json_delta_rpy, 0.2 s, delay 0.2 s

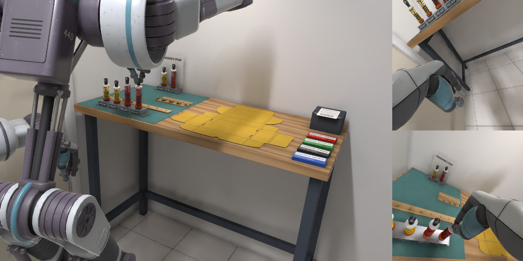R 571 -2 1005, 5 -2 -100, 82 -57 6, 0, tips 21 47 153, 24 69 155, 9 56 79. L 273 169 688, 0 0 -100, -100 0 0, 20, tips 22 -38 153, 30 -78 154, 6 -78 154. Base. Camera -753 -479 1333, 92 16 -36, 19 -98 6

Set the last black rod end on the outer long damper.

{"right": {"position": {"x": -0.6, "y": -0.6, "z": -0.1}, "rotation": {"roll": 0.2, "pitch": -0.1, "yaw": -3.3}}}
